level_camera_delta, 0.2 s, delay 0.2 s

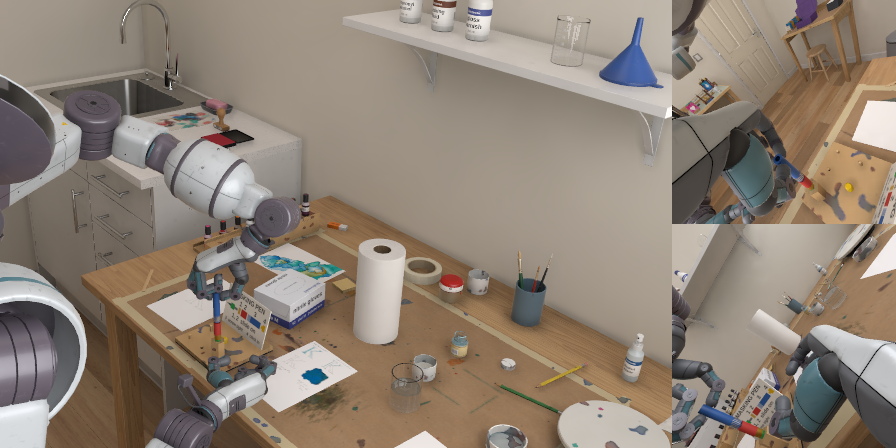R -155 996 1357, -17 4 98, 98 5 17, 21, tips 24 29 133, 25 87 135, 8 55 93. L -219 922 1459, -7 100 0, 98 7 17, 3, tips 25 -40 133, 28 -72 135, 9 -56 79. Base. Camera 1854, 2 44 90, 100 -5 0

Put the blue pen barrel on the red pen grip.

R500500500500500500501t500500500i500500500m500500500 L503500499499437500506t500504500i500496500m500500500 B500500500
